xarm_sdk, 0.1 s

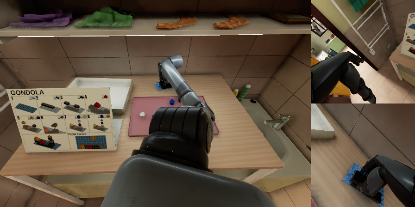R 220 -828 60, 1 1 -100, 58 -82 0, 26, tips 16 25 123, 25 67 125, 6 67 124, -13 42 57. L 552 86 348, 0 0 -100, -100 0 0, 96, tips 17 13 122, 29 -106 123, 6 -107 125, -18 -107 121. Base. Head -75 45. Camera 72 -79 594, 19 -69 -70, -96 -27 0
right.set_servo_cartesian([220.0, -827.9, 60.1, -179.9, -0.6, 35.2])
right.set_gripper_position(226)
right.move_thumb(16.3, 24.9, 123.5)
right.move_index(25.3, 66.7, 125.0)
right.move_middle(5.6, 67.2, 124.4)
right.move_ring(-13.5, 42.3, 56.9)
left.set_servo_cartesian([552.0, 86.4, 348.3, 180.0, 0.0, -90.0])
left.set_gripper_position(850)
left.move_thumb(16.9, 12.7, 122.0)
left.move_index(29.1, -106.0, 123.5)
left.move_middle(5.6, -106.9, 124.6)
left.move_ring(-18.0, -107.0, 121.0)
base.move(0.0, 0.0, 0.0)
head.move(-74.6, 44.6)

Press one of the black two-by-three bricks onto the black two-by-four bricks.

right.set_servo_cartesian([220.1, -828.2, 53.8, -180.1, -0.5, 35.3])
right.set_gripper_position(94)
right.move_thumb(19.4, 53.3, 113.5)
right.move_index(24.3, 50.9, 120.4)
right.move_middle(5.6, 53.4, 119.2)
right.move_ring(-13.3, 41.5, 57.4)
left.set_servo_cartesian([551.6, 86.6, 348.5, 180.0, 0.0, -90.0])
